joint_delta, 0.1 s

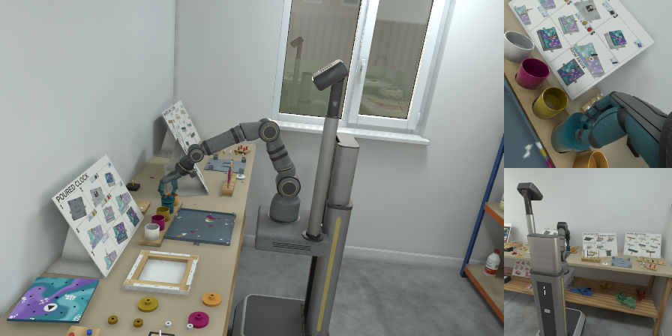R joints -5 19 10 98 -6 26 3, 557 132 908, 0 0 -100, 97 25 0, 12, tips 13 27 104, 17 51 105, 3 52 105. Torso joints 447. Base. Camera 177 1662 1625, 3 -94 -34, -99 -6 9

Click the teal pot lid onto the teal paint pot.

R499503499503499495501488t501509497i500495498m500496498 B500500500
